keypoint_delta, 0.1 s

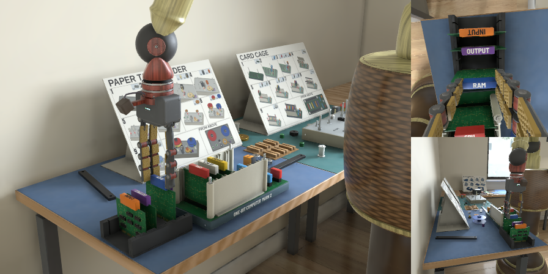R -100 411 973, -1 100 -1, -69 0 72, 52. Base. Camera 538, 0 32 95, 100 1 0

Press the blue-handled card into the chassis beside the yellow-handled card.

R500453501495500506507500493 B500500500
